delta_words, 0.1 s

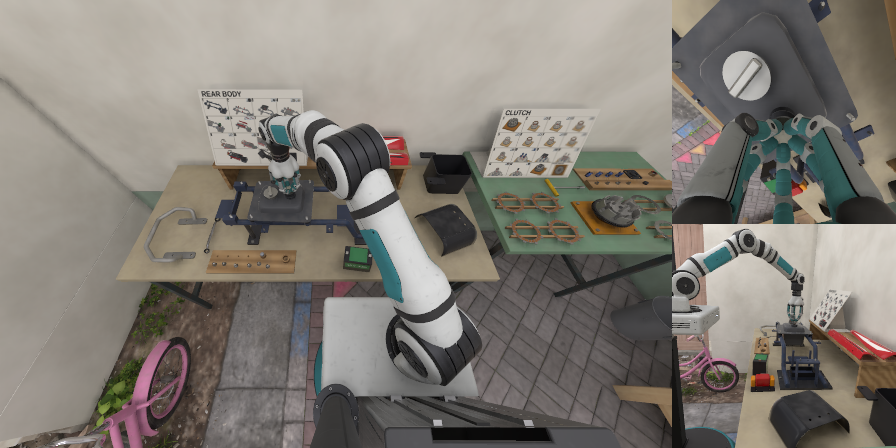R -182 659 597, 1 100 0, 100 -1 6, 14, tips 0 -17 146, 15 -7 146, 6 12 146, -9 11 145, -15 -3 147. Base. Head 0 57. Camera 906, 0 84 54, 100 0 0

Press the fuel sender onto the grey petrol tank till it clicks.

R right 0 close 14t500521486i474518478m490474481r513479483l531494481 B500500500
